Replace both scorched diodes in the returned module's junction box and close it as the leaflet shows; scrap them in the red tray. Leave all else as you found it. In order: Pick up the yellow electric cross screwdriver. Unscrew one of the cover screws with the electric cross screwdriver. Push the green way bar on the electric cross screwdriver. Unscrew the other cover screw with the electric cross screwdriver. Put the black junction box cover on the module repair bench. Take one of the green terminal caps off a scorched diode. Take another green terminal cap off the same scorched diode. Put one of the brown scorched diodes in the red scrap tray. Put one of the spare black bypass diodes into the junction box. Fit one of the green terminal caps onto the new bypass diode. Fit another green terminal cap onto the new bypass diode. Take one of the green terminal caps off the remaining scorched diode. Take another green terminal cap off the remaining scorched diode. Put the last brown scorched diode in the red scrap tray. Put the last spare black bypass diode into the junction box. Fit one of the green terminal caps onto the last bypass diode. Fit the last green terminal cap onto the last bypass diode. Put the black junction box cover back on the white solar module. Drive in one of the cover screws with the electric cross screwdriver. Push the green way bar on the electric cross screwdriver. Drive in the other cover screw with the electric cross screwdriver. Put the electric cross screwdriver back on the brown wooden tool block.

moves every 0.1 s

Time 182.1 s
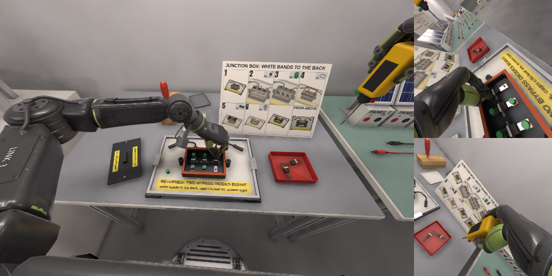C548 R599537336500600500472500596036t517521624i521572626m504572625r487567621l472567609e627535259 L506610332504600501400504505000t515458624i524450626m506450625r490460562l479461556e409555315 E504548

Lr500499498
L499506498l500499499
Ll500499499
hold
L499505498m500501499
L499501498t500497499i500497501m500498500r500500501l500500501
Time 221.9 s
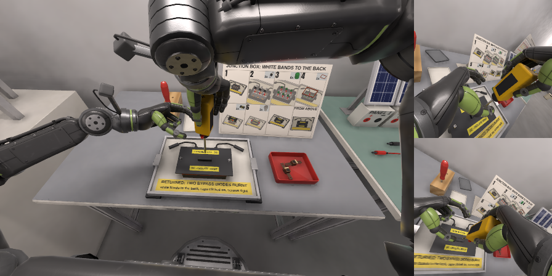C548 R496560327500600500532500595036t516521624i521571626m504572625r488567621l472567609e565510301 L484575332589534470468500405066t515494625i523413625m507413625r490460566l479461560e374568278 E504548

L528508489500501500500
L524507489500501500500
L513504489
L503501488
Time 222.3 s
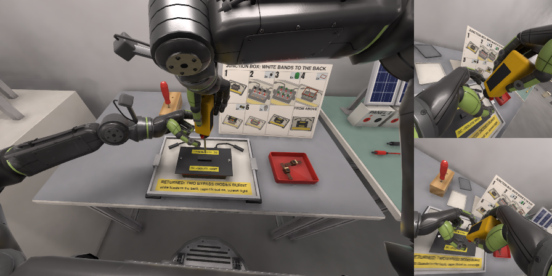C548 R496560327500600500532500595036t516521624i521571626m504572625r488567621l472567609e565510301 L494578327588534468466500406066t515494625i523413625m507413625r490460566l479461560e377569283 E504548

L498499488
L497499488
L498499489
L499499490
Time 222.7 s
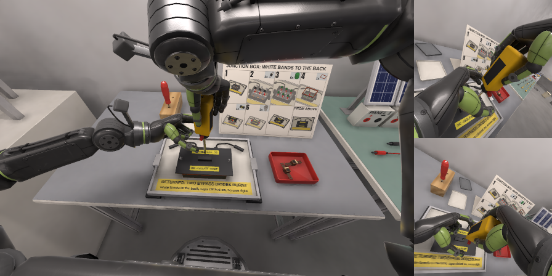C548 R496560327500600500531500595036t516521624i521571626m504572625r488567621l472567609e565510301 L493579323589534468466500406067t515494625i524411625m507413625r490460566l479461560e375568280 E504548

L500499494i500503500
L501499498i500505501
L501498507i500507501
L500497516501501501500
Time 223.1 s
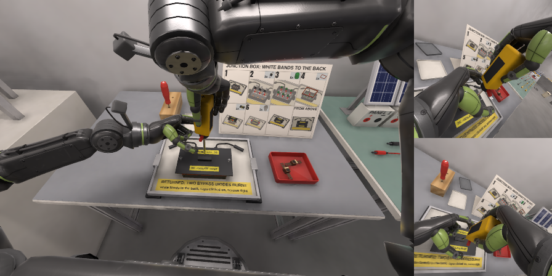C548 R496560327500600500531500595036t516521624i521571626m504572625r488567621l472567609e565510301 L493579323588534468466500406067t515494625i524411626m507413625r490460566l479461560e375568280 E504548

L495498521503505505500i500505500
L492500521505510509500i500500499
L508509519509516513500i500498500e521505530
R502498498500499500500 L528520517511521517500i500497500
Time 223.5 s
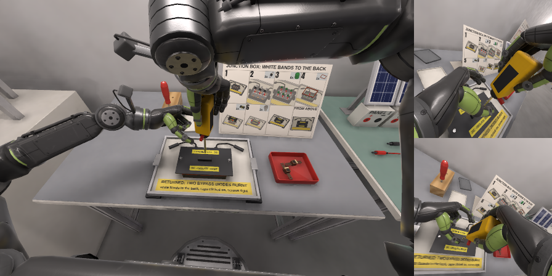C548 R496560327500600500532500595036t516521624i521571626m504572625r488567621l472567609e565510301 L492581332578547459453502412065t515494625i524415625m507413625r490460566l479461560e381570287 E504548

R510499498500494500500 L537523515511521518500
R520501498500486500500 L533520513510518516500
R530502496500477500500 L523514508508512512500
R536502495500471500500 L514508504505507507500
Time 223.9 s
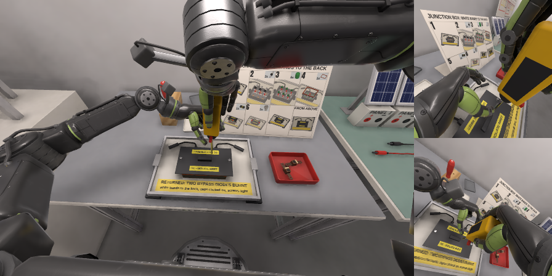C548 R503561326500600500512500599036t516521624i521571626m504572625r488567621l472567609e577513299 L503590337553568449431500428066t515494625i524413626m507413625r490460566l479461560e397571304 E504548

R537502495500470500500 L506503500503503503500
R533503496500473501500e554525480
R522505497500482500500
R511506498500491500500
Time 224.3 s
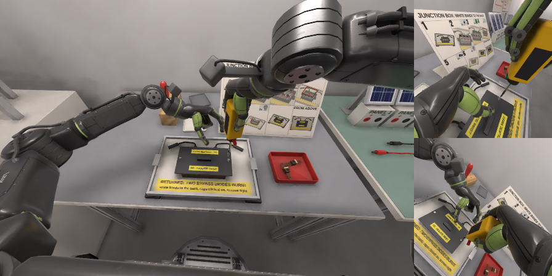C548 R516563326500600500475500597036t516521624i521571626m504572625r488567621l472567609e598523293 L504591338549571450429500430066t515494625i524413626m507413625r490460566l479461560e399571306 E504548

R503504499500496500500 L499499500
hold
hold
hold
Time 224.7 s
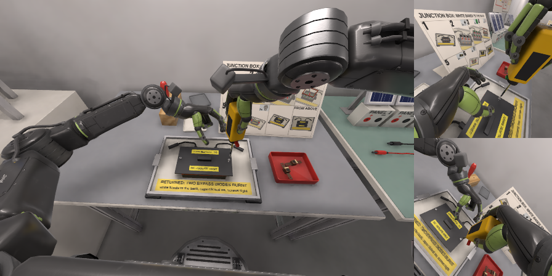C548 R517564325500600500471500596036t516521624i521571626m504572625r488567621l472567609e600525292 L505591338550571450429500430066t515494625i524413626m507413625r490460566l479461560e399571306 E504548

hold
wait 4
R499498499 L499499499
L498499500
hold
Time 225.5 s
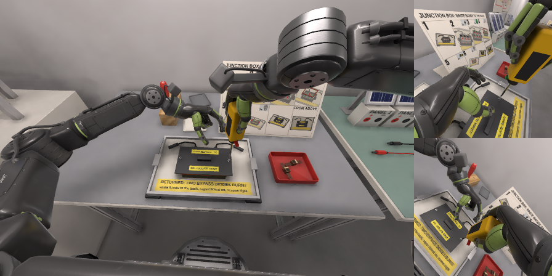C548 R517564326500600500472500596036t516521624i521571626m504572625r488567621l472567609e600524292 L504591338550571450429500430066t515494625i524413626m507413625r490460566l479461560e399571306 E504548

L500499499
hold
R500499499
R500501499
R499503498
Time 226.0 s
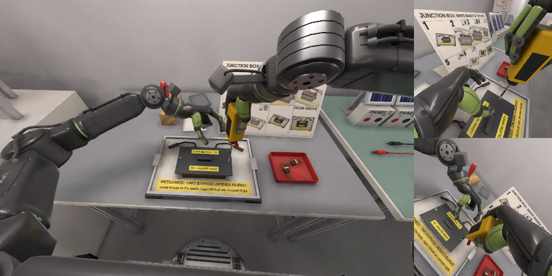C548 R517565326500600500472500596036t516521624i521571626m504572625r488567621l472567609e600525293 L504591338550571450429500430066t515494625i524413626m507413625r490460566l479461560e399571306 E504548

R499504498
R500503498
R500502498
R500502499
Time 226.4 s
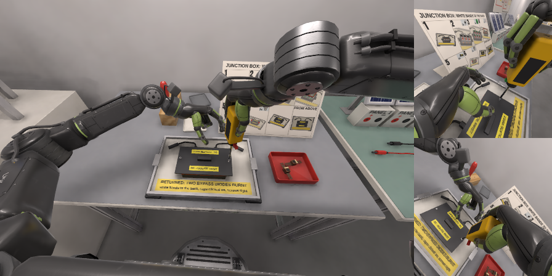C548 R517567325500600500472500596036t516521624i521571626m504572625r488567621l472567609e600526293 L504591338550571450429500430066t515494625i524413626m507413625r490460566l479461560e399571306 E504548

R500502499
R500502499
hold
hold
hold
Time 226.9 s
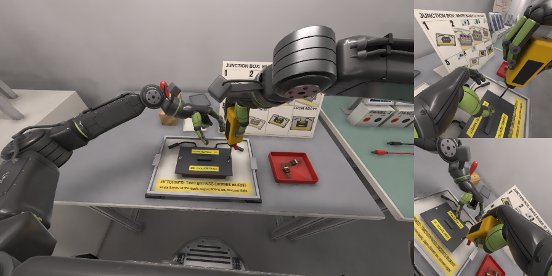C548 R517568326500600500472500596036t516521624i521571626m504572625r488567621l472567609e600526293 L504591338550571450429500430066t515494625i524413626m507413625r490460566l479461560e399571306 E504548

R500504499
R500507498
R501508498500501500500
R501508499499503500500
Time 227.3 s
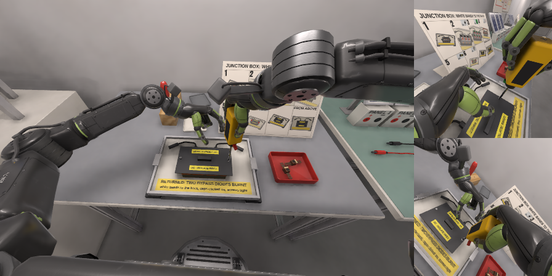C548 R516569326499600501473499596036t516521624i521571626m504571625r488566621l472567609e600527294 L504591338550571450429500430066t515494625i524413626m507413625r490460566l479461560e399571306 E504548

R501508499499504499500
R501508499499504499500
R501508499499504500500
R501508498499504500500
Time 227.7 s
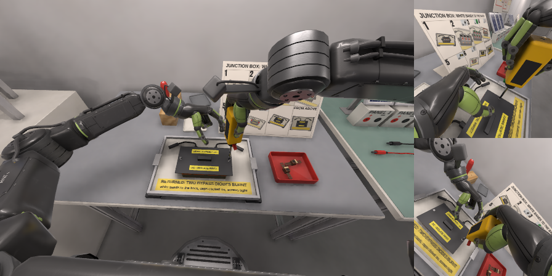C548 R516569326499600501479499598036t516521624i521571626m504571625r488566621l472567609e599526295 L504591338550571450429500430066t515494625i524413626m507413625r490460566l479461560e399571306 E504548

R501508498499504499500
R501508498499504499500
R501508498499504500500
R501508498499504500500
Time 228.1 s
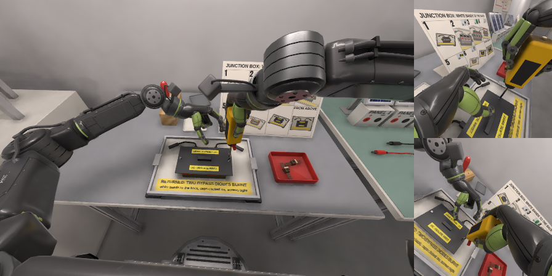C548 R516569326499600500484499599036t516521624i521571626m504571625r488566621l472567609e598525295 L504591338550571450429500430066t515494625i524413626m507413625r490460566l479461560e399571306 E504548

R501508498499503499500
R501508498500503499500r500497500
R502508498500504500500
R502508498499504500500
